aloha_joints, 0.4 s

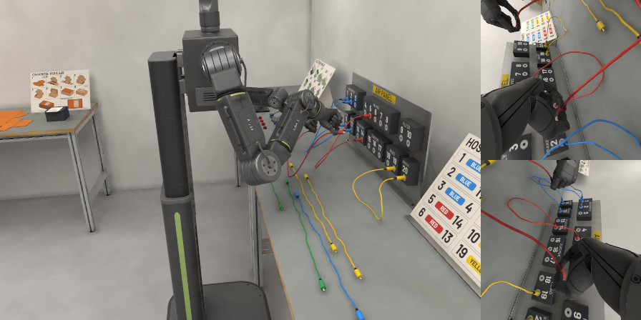R joints 13 23 -37 130 5 -73 -28, 468 -71 212, 61 -28 -74, 45 89 4, 3, tips 13 27 91, 15 47 92, 6 38 53, -9 36 47, -18 35 43. L joints -4 49 -26 124 19 -41 -28, 456 211 130, 61 26 -75, -43 90 -3, 2, tips 13 -27 90, 18 -47 92, 6 -37 53, -8 -36 47, -18 -35 43. Torso joints 881. Base. Camera 18 -1386 687, 7 92 -38, 99 -10 -5
[-0.067, 0.860, -0.451, 2.162, 0.338, -0.712, -0.482, 0.03, 0.013, -0.027, 0.090, 0.018, -0.047, 0.092, 0.006, -0.037, 0.053, -0.008, -0.036, 0.047, -0.018, -0.035, 0.043, 0.223, 0.401, -0.654, 2.270, 0.084, -1.271, -0.483, 0.04, 0.013, 0.027, 0.091, 0.015, 0.047, 0.092, 0.006, 0.038, 0.053, -0.009, 0.036, 0.047, -0.018, 0.035, 0.043, 0.881, 0.000, 0.000, 0.000]

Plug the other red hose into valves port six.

[0.430, 1.010, -0.867, 1.830, 1.176, -0.454, -1.139, 0.00, 0.016, -0.036, 0.086, 0.017, -0.039, 0.087, 0.006, -0.037, 0.053, -0.009, -0.036, 0.047, -0.018, -0.035, 0.043, 0.510, 0.309, -0.719, 1.973, 0.481, -1.153, -0.728, 0.00, 0.015, 0.036, 0.087, 0.017, 0.038, 0.087, 0.006, 0.038, 0.054, -0.009, 0.037, 0.047, -0.018, 0.035, 0.043, 0.880, 0.000, 0.000, 0.000]
